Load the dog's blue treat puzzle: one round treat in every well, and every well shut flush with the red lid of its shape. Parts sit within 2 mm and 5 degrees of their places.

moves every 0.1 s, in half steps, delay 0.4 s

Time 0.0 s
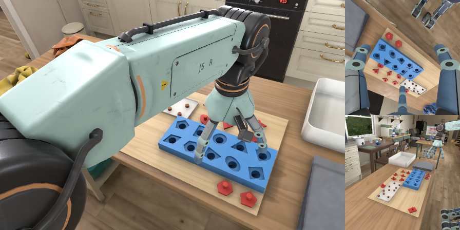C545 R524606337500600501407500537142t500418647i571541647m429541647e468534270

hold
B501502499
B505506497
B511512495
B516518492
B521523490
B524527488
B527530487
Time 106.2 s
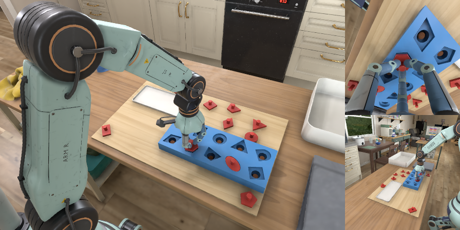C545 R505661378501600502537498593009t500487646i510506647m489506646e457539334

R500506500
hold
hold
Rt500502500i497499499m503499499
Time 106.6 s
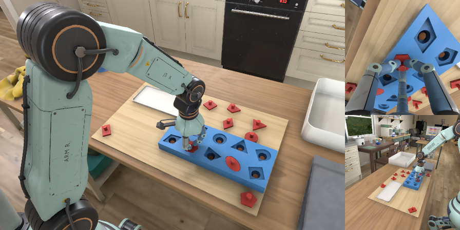C545 R505663378501600503537497593009t500487646i510506647m489506646e458540334

R500498500t500499500i500499500m501500500
Rt500498500i502501500m498501500
Rt500496500i504502500m496502500
Rt500489500i511507500m490506500
Ri511507500m490506500
Ri507505500m493504500
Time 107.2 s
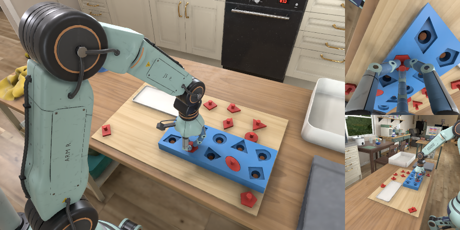C545 R505664378501600503537497593010t500486646i511506647m488506647e458540335

R500498500m497502500
R500486500
R501472501
R511460509
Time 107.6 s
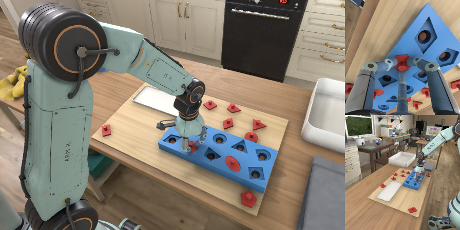C545 R505664378501600503537497593029t500477646i519511647m480511647e458540335

R526456523
R551470543
R572488559499500501500
R582506569
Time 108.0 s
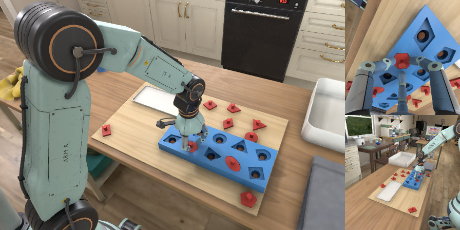C545 R505661378501600503537497593035t500475646i522513647m477513647e456539333

R582518569
R581524567
R576528564499500499500
R565528555
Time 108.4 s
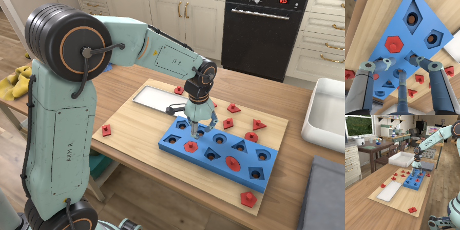C545 R515654387501600502537498593035t500475646i522513647m477513647e461542337

R554524546
R541518534
R528514523
R515508511
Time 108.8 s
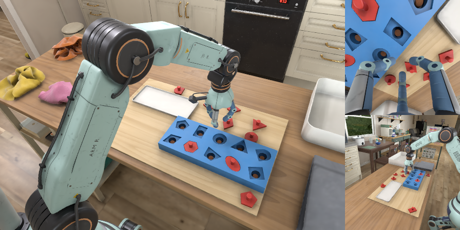C545 R532659401500600501537499593035t500475646i522513647m477513647e475555349

hold
R500500500500498500500
hold
R500500500500500500500
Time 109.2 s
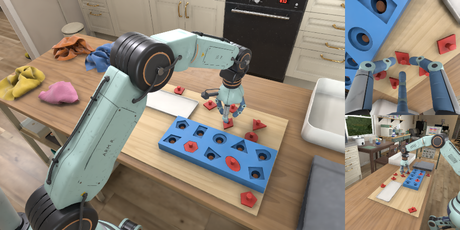C545 R542663409500600501537499593035t500475646i522513647m477513647e482565355

R500502500t500504501i495497500m505498500
R500510500
R500520500t500505500i495497500m505497500
R500526500t500506500i495497500m505497500
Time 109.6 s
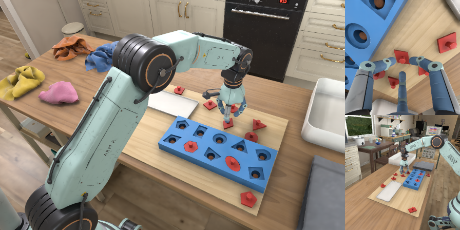C545 R542663410500600501536499593035t500475646i522513647m477513647e483566355

R500528500t500506500i495497500m505497500
R500522500t500505500i495497500m505497500
R500516500t500506500i495497500m505497500
Rt500506500i495497500m505497500
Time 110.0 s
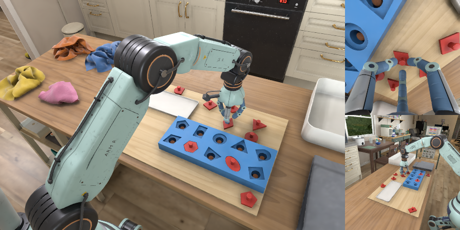C545 R542666410500600501537499593025t500479647i517510647m482510647e483567356

Rt500506499i494497499m501499499
R500500500t500502499i496498498m504498498
R500498500t500504497i493496496m507495496
R495482497i495496496m507496496
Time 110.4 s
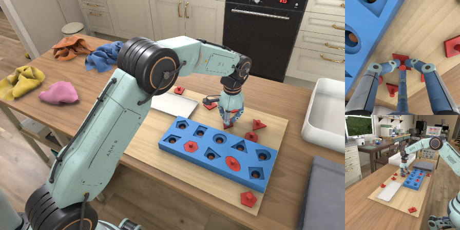C545 R542671410500600501537499593012t500487647i512507647m488507647e484569357

R486464494500502500500t500503498i496497497m506497497
R463452485500508500500m505498498
R439448477500514500500
R425454470500522500500
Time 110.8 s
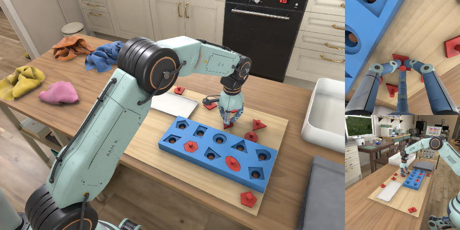C545 R542670410500600501537499593009t500488647i510506647m488507647e484569357

R420466467500530500500t500504498i495497497m505497497
R416476465499534501500i494497497m506496497
R413482465499538501500
R413488465499540501500
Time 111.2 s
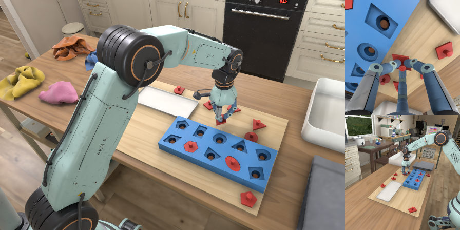C545 R532660406501600501544498590009t500488647i511506647m489507647e477559352

R413494465500540503500t500505498m506497497
R413500465500540503500
R416506465499538501500
R427514472499530501500
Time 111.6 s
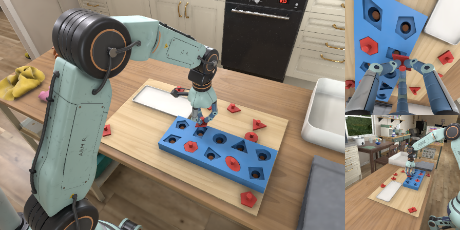C545 R514655398501600501567498575009t500488646i510506647m489506647e465547344

R443520478500524503500
R465524485500520503500
R481524493500514500500
R492516497500508500500
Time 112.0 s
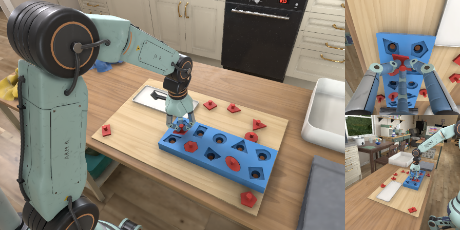C545 R495655390501600501585499553009t500488646i510506647m489507647e454540336

hold
hold
hold
R499502501500498500500
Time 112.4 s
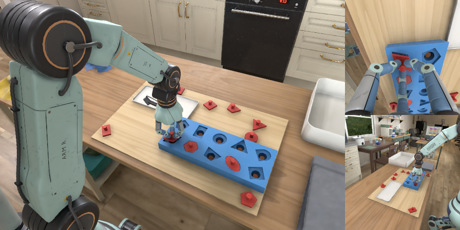C545 R488660388501600501591499541009t500488646i510506647m489507647e452538334

R499504501
R500508500
R500512500
R500512500
R500510500
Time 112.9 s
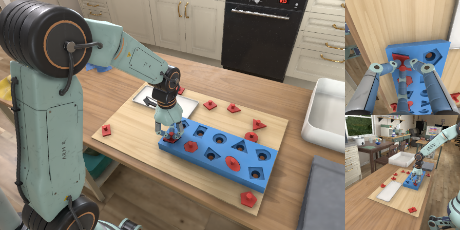C545 R488661388500600501591499541009t500488646i510506647m489507647e452538335

R500506500
hold
hold
Rt500503499i495498498m504497498
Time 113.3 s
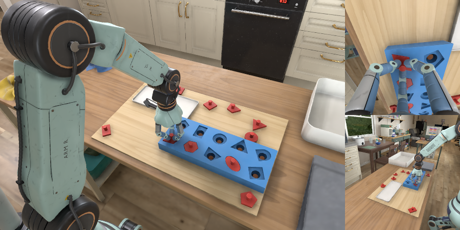C545 R488663388500600501591499541009t500488646i510506647m489507647e453539336

R500498500t500501499i498499499m502499499
Rt500499500i501501500m499501500
Rt500497500i503502500m497502500
Rt500495500i504502500m496503500
Rt500488500i511506500m489506500
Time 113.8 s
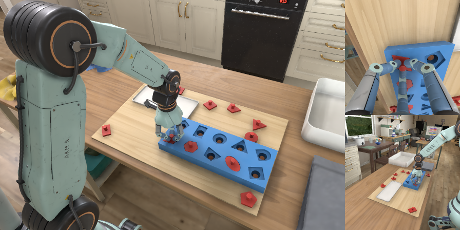C545 R488664388500600501591499541009t500488647i511506647m489507647e453539336

Rm491505500
R500498500i507504500m494503500
R500486500
R501472501
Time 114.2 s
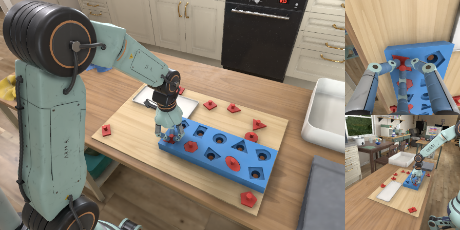C545 R488664388500600501591499541015t500485647i513508647m486508647e453539336

R511460512
R524458530
R544470555
R561486577
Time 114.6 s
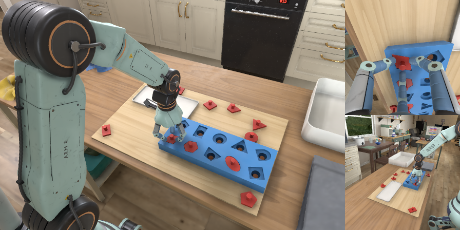C545 R488662388500600501591499541035t500474647i522513647m478513647e452539335

R569500586
R570510585
R569516583
R569520586
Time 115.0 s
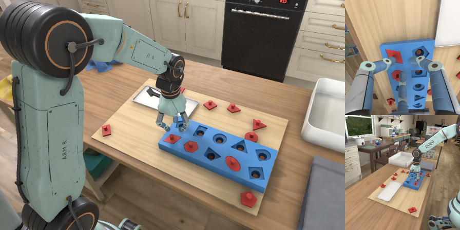C545 R493654394500600501591499541036t500474647i523513647m477513647e453540336

R569524586
R565526582
R557524570
R546522558
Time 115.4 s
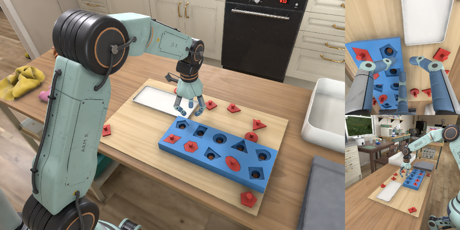C545 R508656413500600500591500541036t500474647i523513647m477513647e464550351

R534516544
R525512531
R513506515
R504502504
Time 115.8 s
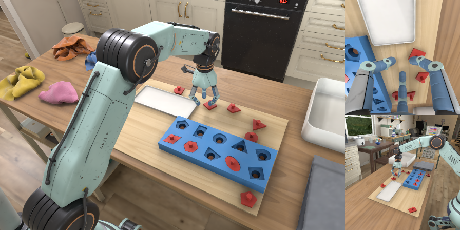C545 R522661430499600500591501541036t500474647i523513647m477513647e474567364

hold
hold
R500510500t500505500i495497500m505497500
R500520500
